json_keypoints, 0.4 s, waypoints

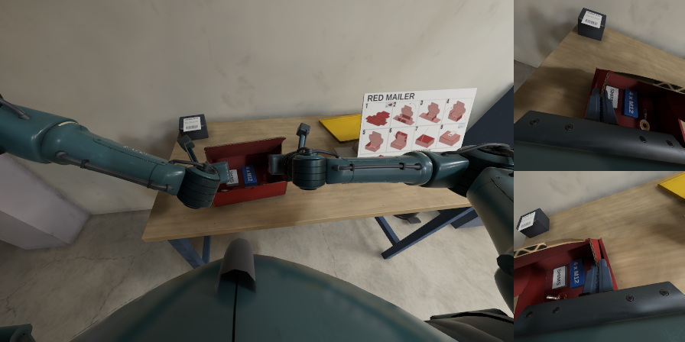R 502 -115 134, 81 6 -58, 4 -100 -6, 2. L 476 100 135, 80 11 -58, 16 -99 4, 2. Base. Head -5 46. Camera 109 -7 495, 69 -6 -72, -9 -100 0
{"right": {"points": [404.3, -122.5, 203.1, 501.3, -103.8, 134.1, 502.2, -125.9, 132.9]}, "left": {"points": [379.1, 87.8, 205.2, 477.4, 89.5, 135.5, 473.8, 111.5, 134.5]}, "base": [0.0, 0.0, 0.000], "head": [-0.086, 0.803]}

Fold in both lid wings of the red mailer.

{"right": {"points": [405.9, -121.0, 204.1, 502.3, -98.7, 134.4, 503.2, -130.9, 132.8]}, "left": {"points": [379.0, 88.9, 203.4, 476.4, 91.4, 132.6, 473.2, 111.1, 131.7]}, "base": [-0.1, -0.2, 0.000]}
